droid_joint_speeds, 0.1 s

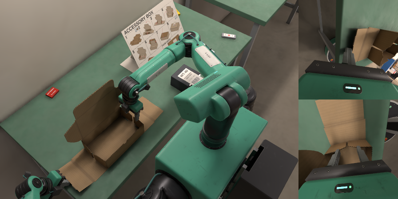R joints 82 31 -90 117 -99 90 -3, 470 -73 932, 1 0 -100, -100 3 -1, 55. L joints 48 74 -64 108 106 -64 21, 484 335 869, -2 -55 -84, -3 -84 55, 0. Torso joints 638. Base. Camera -56 426 2017, 38 -46 -80, -77 -64 0

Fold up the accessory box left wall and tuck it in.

[0.00, 0.00, 0.00, 0.00, 0.00, 0.00, 0.00, 0.49, 0.00, 0.00, 0.00, 0.00, 0.00, 0.00, 0.00, 1.00, 0.000, 0.000, 0.000, 0.00]
